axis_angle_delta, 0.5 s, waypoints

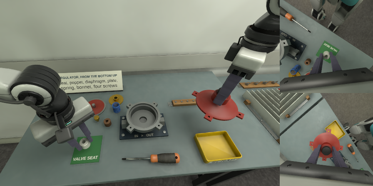R 421 -263 197, 0 0 -100, -76 65 0, 47. L 321 189 74, 0 0 -100, -71 71 0, 29. Base. Head 0 46. Camera 151 0 489, 70 0 -72, 0 -100 0

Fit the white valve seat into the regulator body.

right position: 0.0 0.0 0.1; gripper: 3.7
left position: 4.2 -8.6 5.4; gripper: 1.9
head: -0.1 0.0
